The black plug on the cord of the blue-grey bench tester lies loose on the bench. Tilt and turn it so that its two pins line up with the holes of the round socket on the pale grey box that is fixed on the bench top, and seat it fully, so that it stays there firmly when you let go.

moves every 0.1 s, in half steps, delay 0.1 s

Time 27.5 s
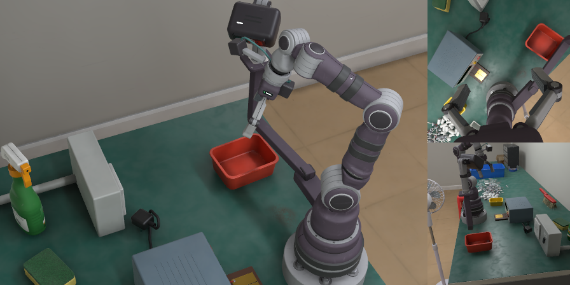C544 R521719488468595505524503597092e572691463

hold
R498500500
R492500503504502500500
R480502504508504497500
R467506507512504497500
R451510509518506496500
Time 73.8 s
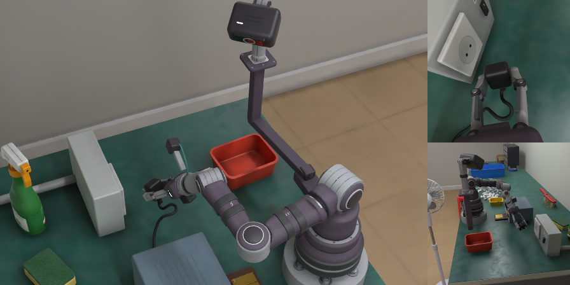C544 R473782500434564540551500586035e519747440

R486502520511428525500e471526593
R484498522509430529500e488560614
R482500524505432532500e506572620
R484506522501432530500
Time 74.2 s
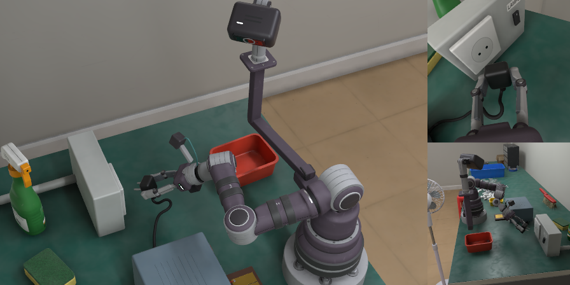C544 R471781503415551514516499599035e517755458

R486512518495430527500
R488510515493432527500
R489506513492442523500
R491500511494458519500
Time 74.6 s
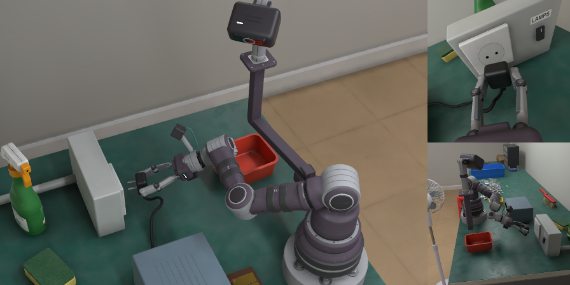C544 R467783506410534472470500595035e520756478

R495498509497476512500
hold
hold
R500498502
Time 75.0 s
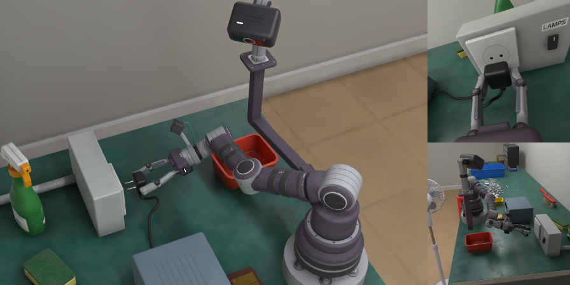C544 R467783507412529462460499592035e522754485

hold
hold
R492498497
R485498491502498502500
R483498492
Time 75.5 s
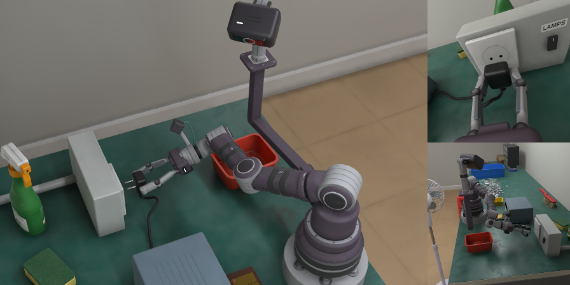C544 R465783507412529462460499592035e522754485

R485498493
R485498495502500500500
R483498494
R483500492
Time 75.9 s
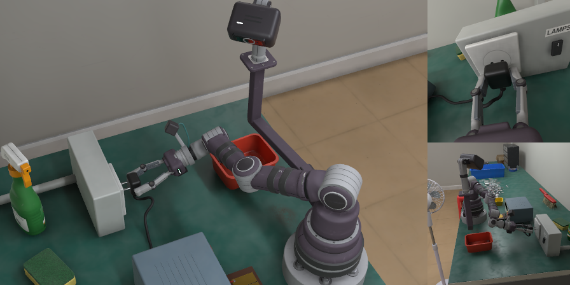C544 R463783506412529462460499591035e521753484

R481498492
R481498492498500500500
R479498492
R479498492
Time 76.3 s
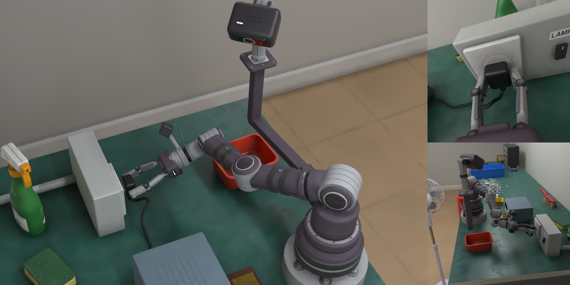C544 R460783504413530461459499591035e521752485

R477498490498502500500
hold
hold
hold
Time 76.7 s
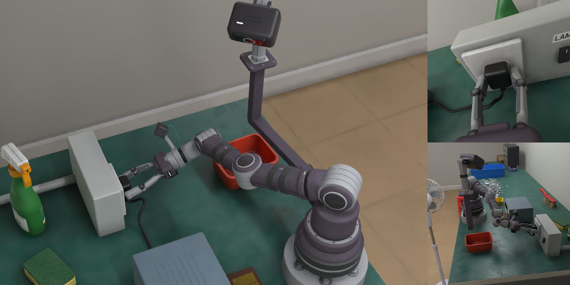C544 R459783504413530461459500591035e521752485

R494498499
R500498500
R504498502
R506498503
hold
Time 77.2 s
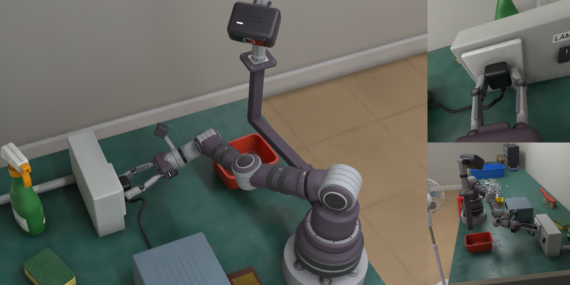C544 R459783504413530462460499592035e521752484

hold
hold
R504498502498500502527
R502498502
R500500500
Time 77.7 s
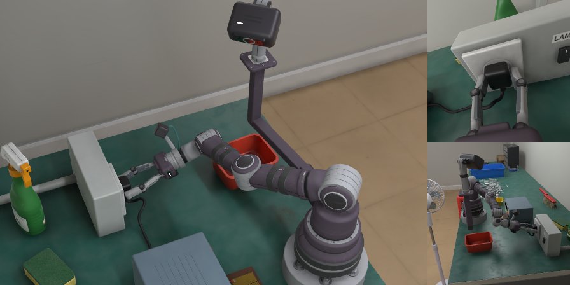C544 R459782504412529462460500592041e521752484

R500500500498500500529
R508498503
R521492510500500500535
R540474518
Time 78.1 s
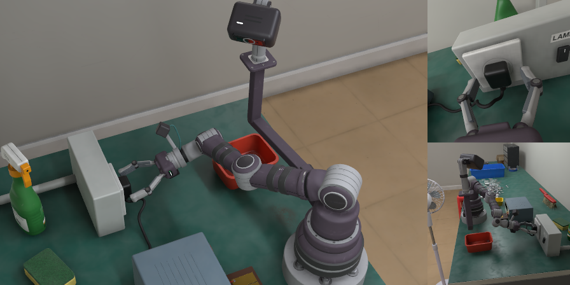C544 R461782505412529462460500592079e521752484

R551452523
R553436523
R546430519
R538434514
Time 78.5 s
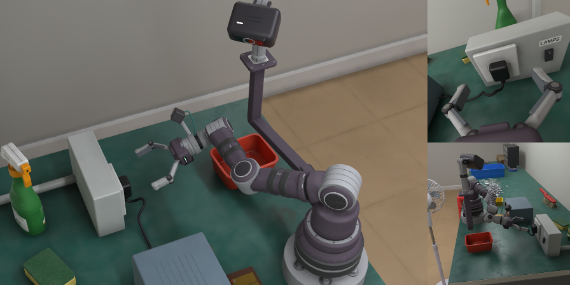C544 R470771509412529462461500592092e521754483

R525454507e500502498
Re498500496
hold
hold
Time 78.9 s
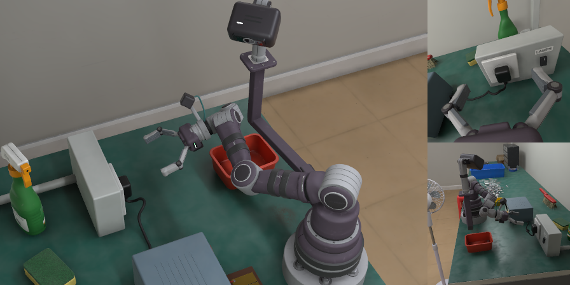C544 R472767509412529462460500592092e521754483

hold
hold
hold
hold
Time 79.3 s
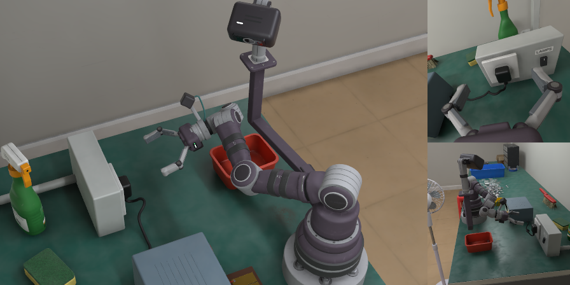C544 R472767509412529462460500592092e521754483

hold
hold
hold
hold
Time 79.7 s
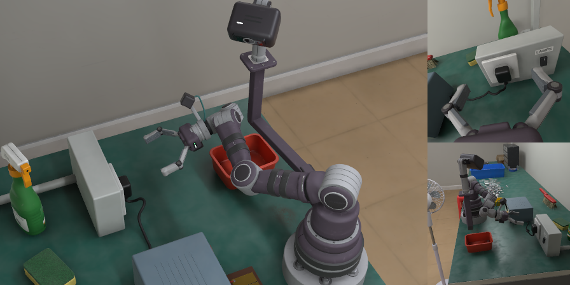C544 R472767509412529462460500592092e521754483

done
